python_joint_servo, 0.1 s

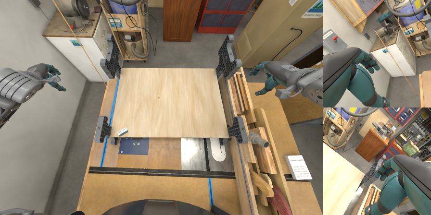R joints 14 76 2 130 59 -78 34, 483 -364 1342, 14 -9 -99, 99 5 13, 70, tips 15 5 124, 24 88 125, 6 90 125, -10 40 66. L joints -7 79 11 125 38 -79 66, 499 471 1293, 17 13 -98, -83 -52 -22, 69, tips 15 -5 124, 24 -88 125, 6 -90 125, -10 -40 66. Torso joints 592. Base. Camera 216 2 1730, 36 1 -93, 3 -100 0
right.servo_j([0.241, 1.318, 0.037, 2.275, 1.028, -1.361, 0.601])
right.gripper.move(0.070)
right.move_thumb(0.015, 0.005, 0.124)
right.move_index(0.024, 0.088, 0.125)
right.move_middle(0.006, 0.090, 0.125)
right.move_ring(-0.010, 0.040, 0.066)
left.servo_j([-0.119, 1.374, 0.196, 2.189, 0.664, -1.380, 1.144])
left.gripper.move(0.069)
left.move_thumb(0.015, -0.005, 0.124)
left.move_index(0.024, -0.088, 0.125)
left.move_middle(0.006, -0.090, 0.125)
left.move_ring(-0.010, -0.040, 0.066)
torso.move(0.592)
base.move(0.000, 0.000, 0.000)

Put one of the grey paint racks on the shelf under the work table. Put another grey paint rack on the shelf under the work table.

right.servo_j([0.293, 1.312, -0.056, 2.262, 0.945, -1.339, 0.593])
right.gripper.move(0.065)
right.move_thumb(0.015, 0.006, 0.124)
right.move_index(0.024, 0.089, 0.125)
right.move_middle(0.006, 0.089, 0.125)
right.move_ring(-0.009, 0.040, 0.066)
left.servo_j([0.085, 1.428, -0.068, 2.177, 0.642, -1.331, 1.177])
left.gripper.move(0.065)
left.move_thumb(0.015, -0.006, 0.124)
left.move_index(0.024, -0.089, 0.125)
left.move_middle(0.006, -0.089, 0.125)
left.move_ring(-0.010, -0.041, 0.066)
